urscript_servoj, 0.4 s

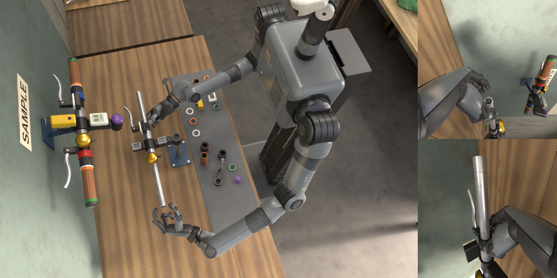R joints -8 11 -20 106 36 -22 117, 583 -95 1019, 61 74 28, 58 -18 -79, 23, tips 17 28 123, 25 67 124, 6 67 125, -13 42 59. L joints 8 26 7 64 135 -62 11, 585 272 1019, 20 -86 46, -95 -5 32, 45, tips 17 -16 123, 26 -77 125, 6 -77 124, -13 -40 66. Torso joints 818. Base. Camera 520 540 2210, -13 -39 -91, -97 25 3
servoj([-0.1473, 0.1952, -0.3504, 1.8434, 0.6309, -0.3770, 2.0349]) # right
rq_move(195) # right
set_thumb([0.017, 0.028, 0.123]) # right
set_index([0.025, 0.067, 0.124]) # right
set_middle([0.006, 0.067, 0.125]) # right
set_ring([-0.013, 0.042, 0.059]) # right
servoj([0.1346, 0.4521, 0.1281, 1.1151, 2.3531, -1.0778, 0.2001]) # left
rq_move(135) # left
set_thumb([0.017, -0.016, 0.123]) # left
set_index([0.026, -0.077, 0.125]) # left
set_middle([0.006, -0.077, 0.124]) # left
set_ring([-0.013, -0.040, 0.066]) # left
set_torso([0.818])
set_base([0.000, 0.000, 0.0000])

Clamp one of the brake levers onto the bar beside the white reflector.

servoj([-0.1386, 0.1566, -0.3729, 1.8260, 0.5579, -0.3757, 2.0732]) # right
rq_move(234) # right
set_thumb([0.022, 0.070, 0.102]) # right
set_index([0.024, 0.047, 0.117]) # right
set_middle([0.006, 0.042, 0.112]) # right
set_ring([-0.014, 0.042, 0.059]) # right
servoj([0.1430, 0.4525, 0.1332, 1.0943, 2.3546, -1.0906, 0.1960]) # left
rq_move(136) # left
set_thumb([0.017, -0.015, 0.123]) # left
set_middle([0.006, -0.078, 0.124]) # left
set_ring([-0.013, -0.040, 0.067]) # left
set_base([0.000, 0.000, -0.0029])
